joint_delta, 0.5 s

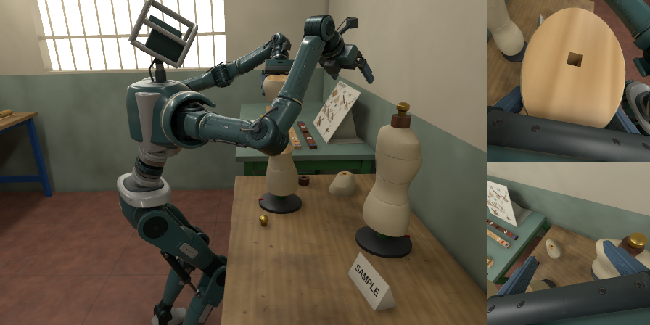R joints 86 74 -29 90 -95 97 2, 465 -477 513, 75 14 -65, 18 -98 0, 110. L joints 104 -13 -63 49 -61 93 -48, 400 -201 438, -36 -54 -76, -85 53 3, 105. Torso joints 350. Base. Camera -302 -1218 651, 44 82 -37, 88 -48 -2

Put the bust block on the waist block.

L486507495520496489502490 B500500500
